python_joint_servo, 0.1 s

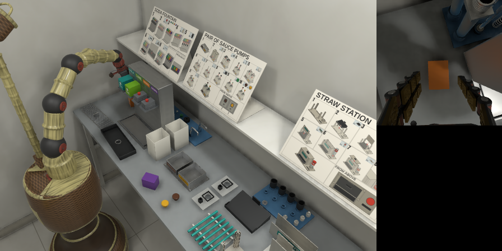R joints -31 25 23 69 -13 55 52, 682 328 131, 22 -8 -97, -25 -97 2, 75. Torso joints 151. Base. Camera -141 -1387 1398, 46 60 -65, 79 -62 -2
arm.servo_j([-0.534, 0.443, 0.393, 1.198, -0.221, 0.956, 0.904])
arm.gripper.move(0.075)
torso.move(0.151)
base.move(0.000, 0.000, 0.000)

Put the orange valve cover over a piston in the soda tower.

arm.servo_j([-0.531, 0.455, 0.413, 1.203, -0.231, 0.899, 0.923])
